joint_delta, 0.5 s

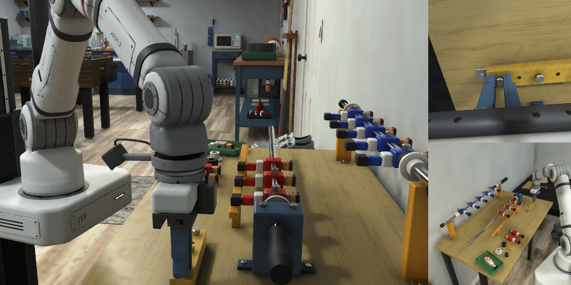R joints 34 39 81 1 60 -49, 575 -350 36, 1 0 -100, -25 97 0, 11. Torso joints 403. Camera 815 -848 331, -36 91 -23, 93 37 0

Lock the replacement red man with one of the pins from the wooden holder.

R500477478500545501489
